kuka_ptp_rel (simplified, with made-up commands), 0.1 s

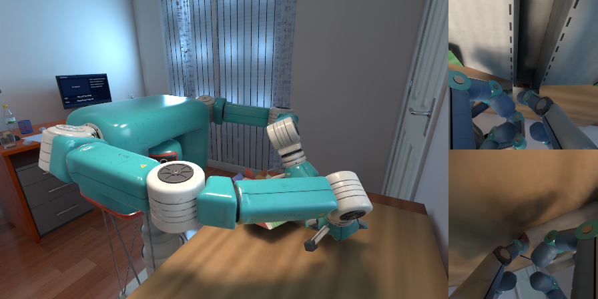R joints 87 20 -69 42 116 -68 -78, 608 15 830, -4 61 -79, -31 75 59, 6, tips 0 0 124, 20 0 91, 0 19 91, -19 0 91. L joints 84 32 -65 95 59 -83 34, 554 35 861, 47 -12 -88, -61 67 -42, 6, tips 0 0 123, 20 0 91, 0 -20 91, -19 0 91. Torso joints 317. Base. Camera 615 -522 1220, -48 81 -34, 87 50 -3

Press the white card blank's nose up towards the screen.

R: PTP_REL {A1 0.28, A2 -0.48, A3 0.16, A4 -1.17, A5 0.10, A6 -0.44, A7 -0.51}
R: GRIP(6.1)
L: GRIP(15.3)
